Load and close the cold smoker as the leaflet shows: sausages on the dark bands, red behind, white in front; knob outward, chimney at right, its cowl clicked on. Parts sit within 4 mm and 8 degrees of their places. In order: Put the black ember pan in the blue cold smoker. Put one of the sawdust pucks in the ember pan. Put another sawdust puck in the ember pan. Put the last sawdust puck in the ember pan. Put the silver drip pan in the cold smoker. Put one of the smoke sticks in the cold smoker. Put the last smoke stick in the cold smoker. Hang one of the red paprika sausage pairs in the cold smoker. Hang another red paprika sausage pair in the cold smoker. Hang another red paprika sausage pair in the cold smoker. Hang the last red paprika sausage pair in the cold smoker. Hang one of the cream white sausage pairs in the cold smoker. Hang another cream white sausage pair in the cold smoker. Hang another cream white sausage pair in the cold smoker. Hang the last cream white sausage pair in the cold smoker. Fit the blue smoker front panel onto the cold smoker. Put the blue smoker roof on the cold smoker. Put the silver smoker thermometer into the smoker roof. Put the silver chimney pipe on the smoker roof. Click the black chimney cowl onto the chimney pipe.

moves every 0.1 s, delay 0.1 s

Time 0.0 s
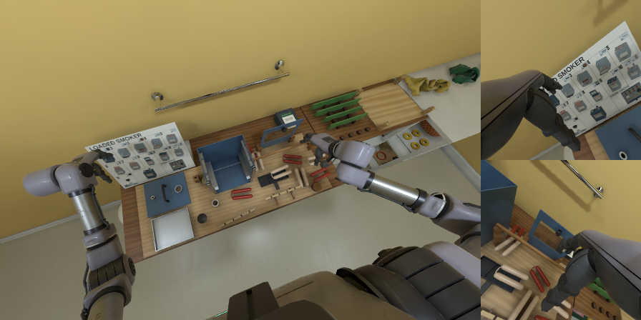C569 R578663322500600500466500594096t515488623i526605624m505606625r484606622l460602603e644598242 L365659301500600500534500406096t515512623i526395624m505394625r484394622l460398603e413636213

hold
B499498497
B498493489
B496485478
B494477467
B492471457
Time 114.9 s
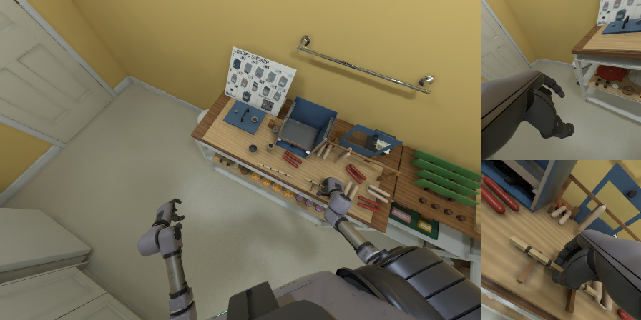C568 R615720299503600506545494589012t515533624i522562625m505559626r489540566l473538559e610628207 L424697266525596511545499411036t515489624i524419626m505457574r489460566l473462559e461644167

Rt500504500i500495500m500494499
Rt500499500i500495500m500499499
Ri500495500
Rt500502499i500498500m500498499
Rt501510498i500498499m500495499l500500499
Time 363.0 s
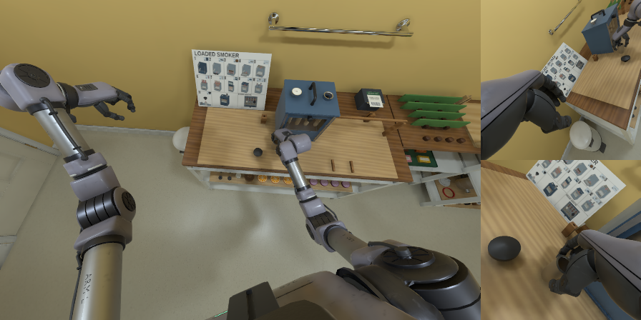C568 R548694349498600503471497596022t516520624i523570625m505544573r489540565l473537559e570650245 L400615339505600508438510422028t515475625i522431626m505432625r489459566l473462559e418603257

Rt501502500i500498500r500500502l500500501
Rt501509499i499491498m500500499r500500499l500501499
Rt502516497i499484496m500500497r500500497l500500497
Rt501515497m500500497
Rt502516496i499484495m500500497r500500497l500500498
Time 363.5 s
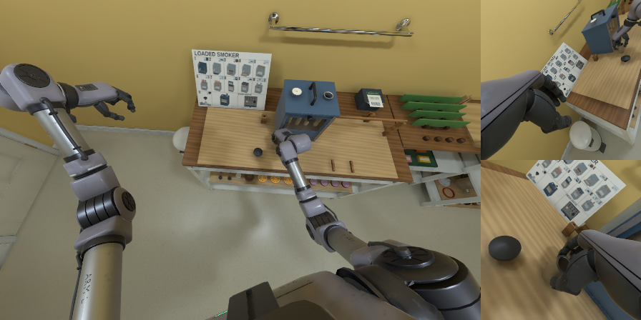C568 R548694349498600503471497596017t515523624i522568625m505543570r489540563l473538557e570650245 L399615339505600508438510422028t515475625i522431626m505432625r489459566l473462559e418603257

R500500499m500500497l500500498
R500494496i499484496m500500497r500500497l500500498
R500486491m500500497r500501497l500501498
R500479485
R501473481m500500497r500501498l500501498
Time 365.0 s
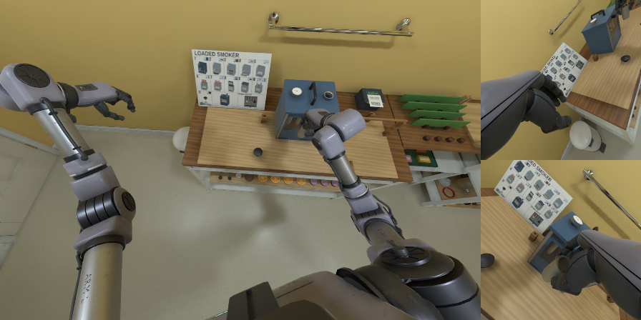C568 R571639342499600503494497600017t514524624i522568625m505545563r488542556l472540551e613628256 L400615339505600508438510422028t515475625i522431626m505432625r489459566l473462559e418603257

R535460530499510500500
R535469539500510500500
R533479547500510500500
R531489552500510500500
R525498552501508500500
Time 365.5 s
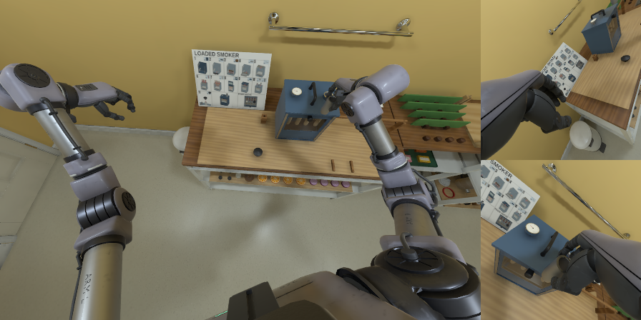C568 R590622361499600502513498599017t514524624i522568625m505545563r488542556l472540551e611618273 L400615339505600508438510422028t515475625i522431626m505432625r489459566l473462559e418603257

R521504547501507499500
R515506536501505498500
R509504524501503498500
R504503512501502499500
hold
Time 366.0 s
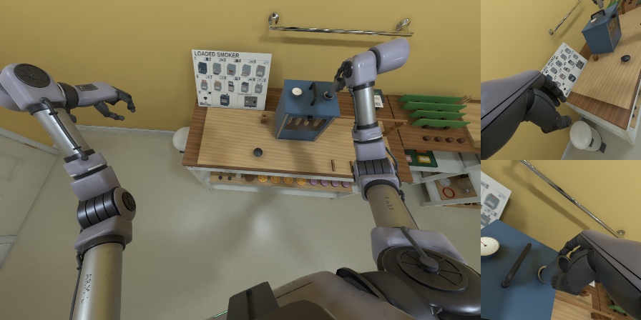C568 R599623381499600502523498597017t514524624i522568625m505545563r488542556l472540551e598616285 L400615339505600508438510422028t515475625i522431626m505432625r489459566l473462559e418603257

R499501500500500499500
Rt504516497i499483495r500501500l500501500
hold
hold
hold
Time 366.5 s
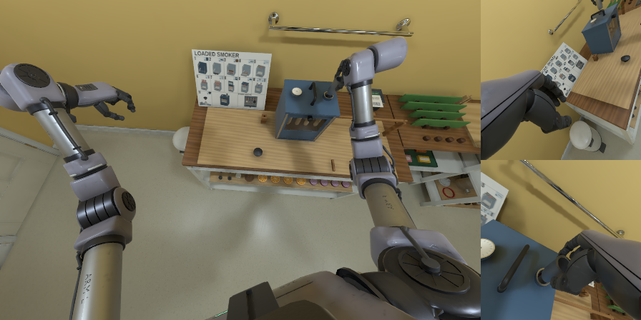C568 R599623381500600502523498597018t515523624i522567625m505545563r488543556l472540551e597617286 L400615339505600508438510422028t515475625i522431626m505432625r489459566l473462559e418603257

R497501501500500494500
R495502501500500488500
R492503501500500485500
R492504500500500484500
R493504500500500486500
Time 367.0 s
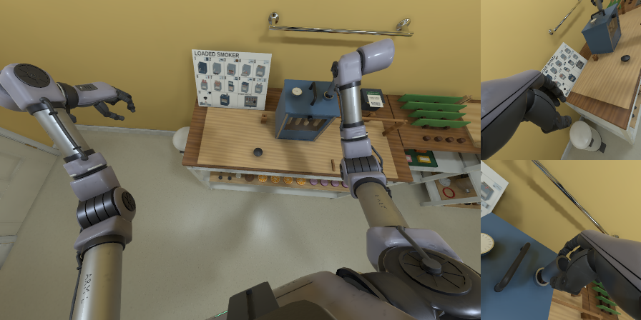C568 R598624381514599502522494597018t515523624i522567625m505545563r488543556l472541551e590620287 L399615339505600508438510422028t515475625i522431626m505432625r489459566l473462559e418603257

R494504500500500489500
R497505500500500493500
R499507500
R499506500
R496503501
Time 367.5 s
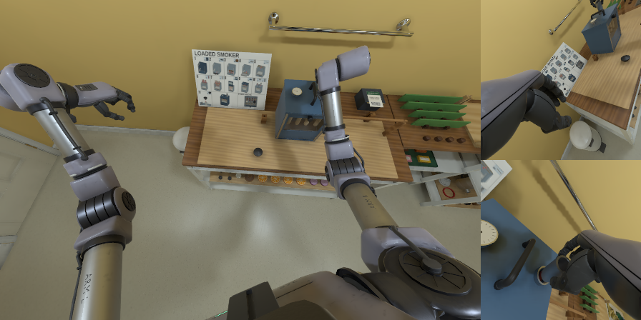C568 R596627381530595502521491597018t515523624i522567625m505545563r488543556l472541551e582623287 L400615339505600508438510422028t515475625i522431626m505432625r489459566l473462559e418603257

R495501501500500501500
R496500500500500502500
R501500500500500505500
R505501500501500509500
R507501499501500512500
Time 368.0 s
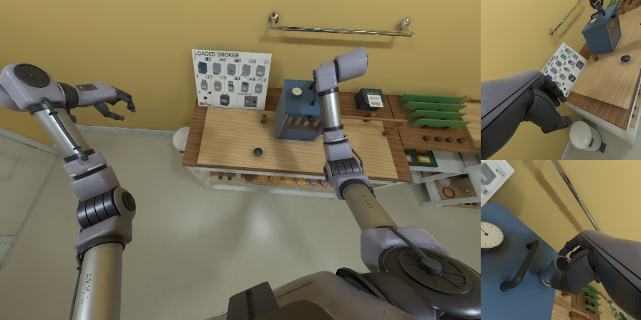C568 R595628382525597503522492597018t515523624i522567625m505545563r488543556l472541551e584623286 L399615339505600508438510422028t515475625i522431626m505432625r489459566l473462559e418603257

R507501499501500513500
R507501500501500513500
R507502500501500513500
R507502499501500513500
R507502499501500511500
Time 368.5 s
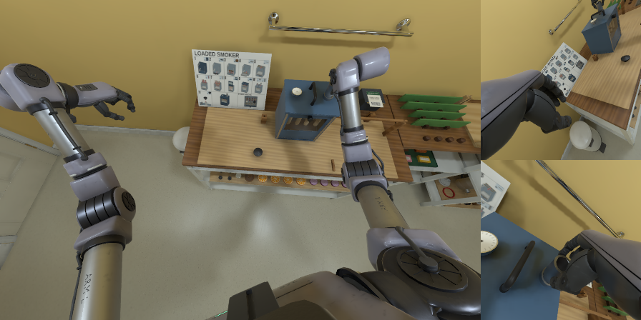C568 R597629381502600505523495597018t515523624i522567625m505545563r488543556l472541551e597620283 L400615339505600508438510422028t515475625i522431626m505432625r489459566l473462559e418603257

R504502500500500505500
R501502500500500499500
R499504500500500497500
R500505500500500497500t502517496i499484495
R500504500
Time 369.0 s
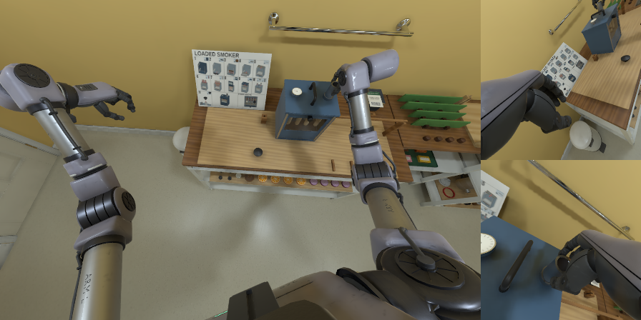C568 R599631381498600505523496597018t515523624i522567625m505545563r488543556l472541551e599620282 L400615339505600508438510422028t515475625i522431626m505432625r489459566l473462559e418603257

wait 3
Rt501508498i499492498
Rt500499500i500499500
Ri500501500
hold
Rt500499500i500501500
hold
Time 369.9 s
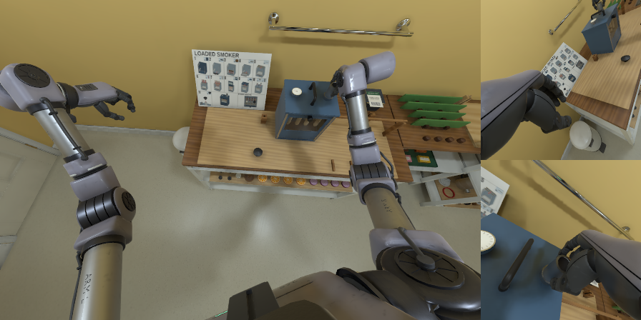C568 R599631381499600505523496597021t514521624i523570626m505545563r488543556l472541551e599620282 L400615339505600508438510422028t515475625i522431626m505432625r489459566l473462559e418603257

Rt500495500i500505500m500500501
Rt501493500i501509500m500499505r500498504l500498504
Rm500499506r500499505l500499504
Ri500504500m500500506r500499505l500499504
Rt500499500m500500506r500499505l500499504
Rm500500505r500499504l500499504
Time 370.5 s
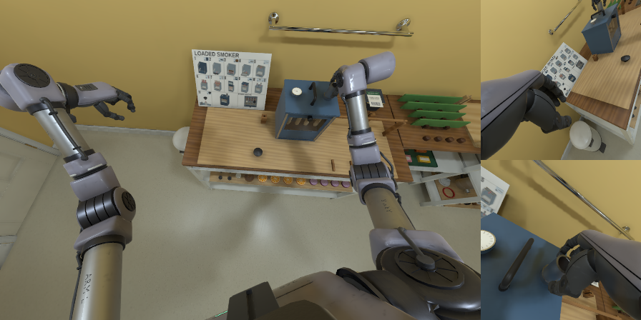C568 R599631381499600505523496597032t515514624i523579626m505544569r488542561l473539555e599620282 L400615339505600508438510422028t515475625i522431626m505432625r489459566l473462559e418603257

R500495500m500500503r500499504l500499503
R500486500m500500503
R501478500
R500475500m500500501
R500477499
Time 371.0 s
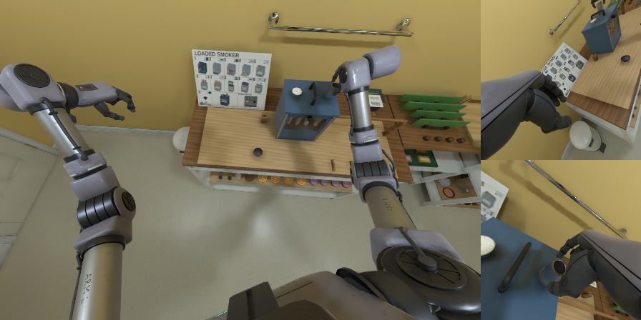C568 R599624381499600505523495597032t515514624i523579626m505543575r489540566l473538559e599617284 L400615339505600508438510422028t515475625i522431626m505432625r489459566l473462559e418603257

R500481499
R500487500
hold
hold
hold
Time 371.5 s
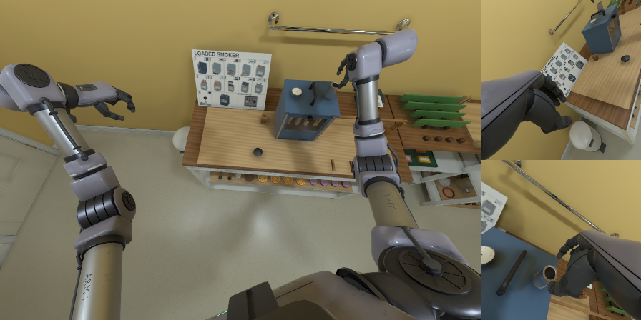C568 R599617381499600505523495597032t515514624i523579626m505543575r489540566l473538559e598615286 L399615339505600508438510422028t515475625i522431626m505432625r489459566l473462559e418603257

hold
R500500500i500501500
Rt500494501i501508501m500501511
Rt500485501i502518501m500512532
Rt500478499i502519500m500542546
Rt500481497i502516497m500554536
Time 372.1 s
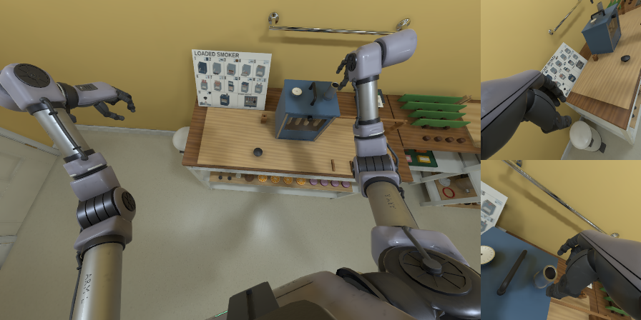C568 R599617381499600505523496597063t515499625i525597627m505558611r489540566l473538559e598615286 L400615339505600508438510422028t515475625i522431626m505432625r489459566l473462559e418603257

Rt500489498i501509498m500547515
Rm500525502
Rm500510499
hold
R493501496500498500500t500503501i499494501m500497500
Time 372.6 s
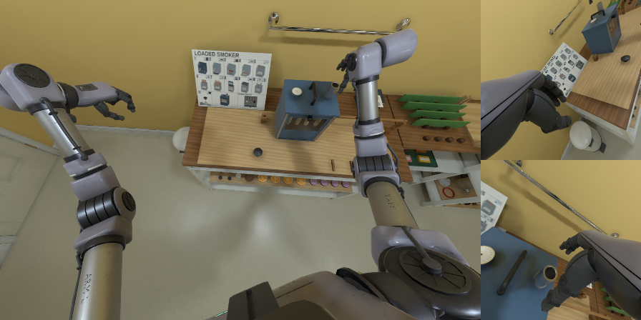C568 R599617381499600505523496597096t515488623i526605624m505606626r489540566l473538559e598615286 L400615339505600508438510422028t515475625i522431626m505432625r489459566l473462559e418603257

R480503489500494500500t500506501i499491501m500492500
R466505481500489500500t500509501i499489501m500490500
R455506474499485499500t500510501i499490500m500490500
R449507471499483499500t500510500i500496500m500490500
R447508471499482500500t500504500i500497500m500495500
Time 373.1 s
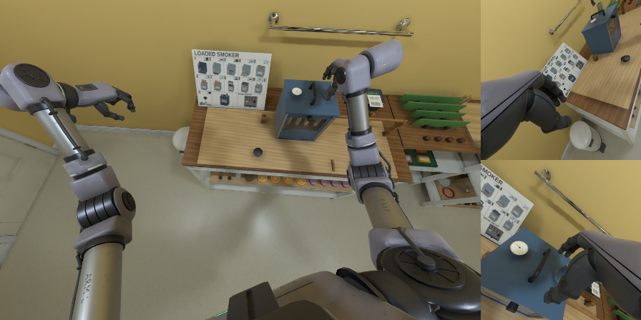C568 R580620371500600505503495600075t515501625i524590626m505592626r489540566l473538559e595623281 L399615339505600508438510422028t515475625i522431626m505432625r489459566l473462559e418603257

R446511470499481501500t500504500i500498500m500496500
R447515470499481501500t500503500i500499500
R449521471499481500500t500512500i500495500m500494499r500500498l500500499
R452528473499481500500t500501500i500499500m500500499r500499500l500500501
R456535476499480500500m500501500l500500501
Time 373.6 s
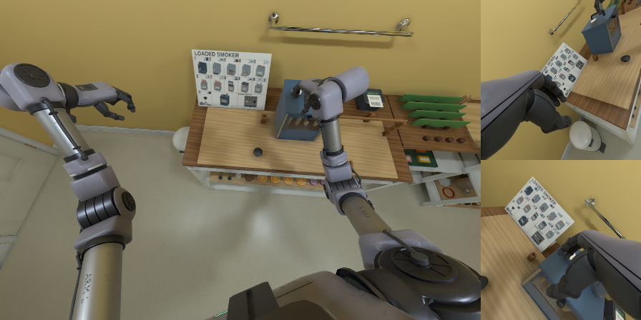C568 R552630355499600503468496595061t515510625i524587626m505586625r489540565l473538559e579636273 L399615339505600508438510422028t515475625i522431626m505432625r489459566l473462559e418603257

R460541478499480500500r500500501
R464546480500480500500
R469551482500481500500
R474553485499482500500
R476556486499482500500
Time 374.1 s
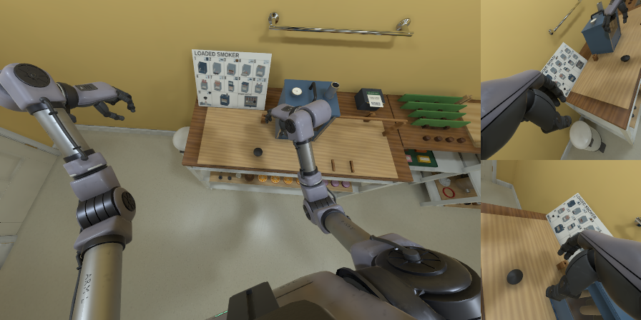C568 R535652345499600502439497580067t515505625i524588626m505588625r489540566l473538560e568645260 L400615339505600508438510422028t515475625i522431626m505432625r489459566l473462559e418603257

R477554488500483500500
R479552488500484500500
R483542490500487500500
R488531493500491500500
R493518496500495501500
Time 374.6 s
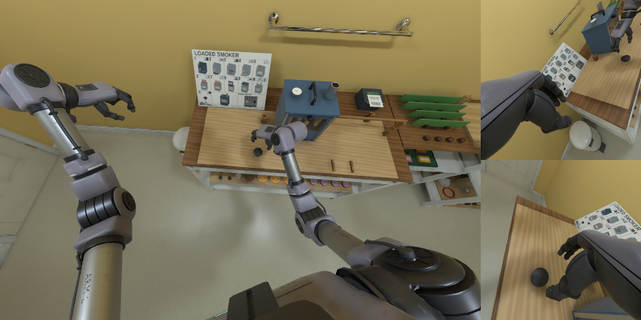C568 R524679339499600501419498558067t515505625i524588626m505588625r489540566l473538560e560649250 L400615339505600508438510422028t515475625i522431626m505432625r489459566l473462559e418603257

hold
R500501500
hold
hold
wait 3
R500512500
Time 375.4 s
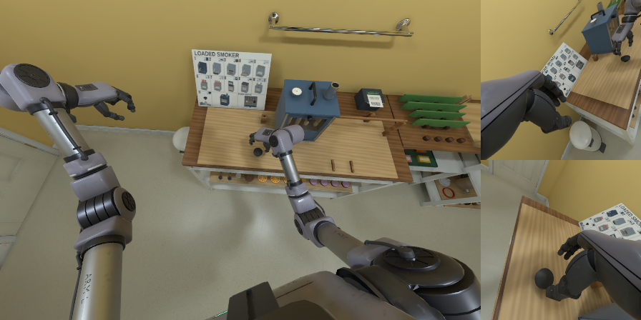C568 R523681339498600501418498557067t515505625i524588626m505588625r489540566l473538560e560649249 L400615339505600508438510422028t515475625i522431626m505432625r489459566l473462559e418603257

R500524501
R500531500
R500530500t500501500i500499500m500498500
R500527500t500504500i500496500m500495500
R500521500501500499500m500495500
